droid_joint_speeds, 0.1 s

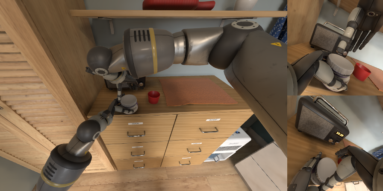R joints 124 8 -99 97 -108 98 -63, 598 54 104, 1 0 -100, 87 -50 1, 81, tips 13 -10 103, 18 89 104, 3 90 105, -11 90 102, -24 88 86. L joints 25 25 -21 127 -160 42 -101, 595 50 32, 38 -86 -34, -92 -34 -17, 81, tips 14 2 105, 19 -109 93, 2 -88 105, -12 -85 101, -23 -79 90. Torso joints 203. Camera 240 -5 364, 79 -5 -61, -6 -100 0

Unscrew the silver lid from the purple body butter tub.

[-0.12, 0.01, -0.12, -0.03, -0.14, -0.12, 0.02, 0.00, 0.000, 0.000, 0.000, 0.000, 0.000, 0.000, 0.000, 0.000, 0.000, 0.000, 0.000, 0.000, 0.000, 0.000, 0.000, 0.00, 0.00, 0.00, -0.01, 0.00, 0.00, 0.00, 0.07, 0.000, 0.000, 0.000, 0.000, 0.000, 0.000, 0.000, 0.000, 0.000, 0.000, 0.000, 0.000, 0.000, 0.000, 0.000, 0.000]
